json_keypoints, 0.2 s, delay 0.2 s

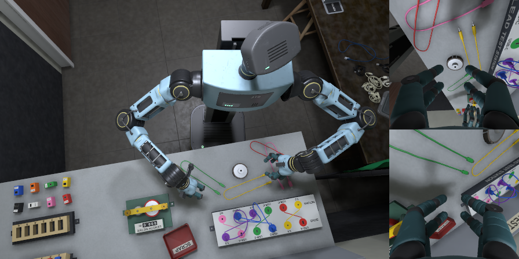R 469 -182 138, 29 36 -88, 18 89 42, 25, tips 19 -20 131, 19 20 131, -19 20 131, -19 -20 131. L 360 150 167, 0 -37 -93, 100 0 0, 38, tips 19 27 131, 19 -27 131, -19 -28 131, -19 27 131. Base. Camera 453 -190 1209, -25 0 -97, 0 100 0
{"right": {"points": [434.2, -226.2, 244.1, 465.1, -202.3, 128.5, 473.0, -162.7, 147.3], "thumb": [18.6, -20.3, 131.0], "index": [18.6, 20.4, 131.2], "middle": [-18.6, 20.0, 131.0], "ring": [-18.6, -20.5, 130.7]}, "left": {"points": [359.5, 195.1, 278.1, 388.9, 150.3, 166.8, 330.8, 150.3, 166.7], "thumb": [18.6, 27.4, 131.1], "index": [18.6, -26.9, 131.3], "middle": [-18.6, -27.9, 130.9], "ring": [-18.6, 27.3, 130.9]}, "base": [0.0, 0.0, 0.000]}

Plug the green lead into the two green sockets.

{"right": {"points": [424.9, -202.3, 236.8, 445.1, -169.4, 120.9, 473.9, -142.6, 142.2], "thumb": [18.6, -20.2, 131.1], "index": [18.6, 20.1, 131.2], "middle": [-18.6, 20.4, 131.1], "ring": [-18.6, -20.9, 130.9]}, "left": {"points": [359.3, 195.0, 278.2, 389.0, 150.2, 166.9, 330.4, 150.2, 166.7], "thumb": [18.6, 27.6, 131.1], "index": [18.6, -27.2, 131.4], "middle": [-18.6, -28.5, 131.1], "ring": [-18.6, 27.6, 131.0]}, "base": [0.0, -0.1, 0.000]}
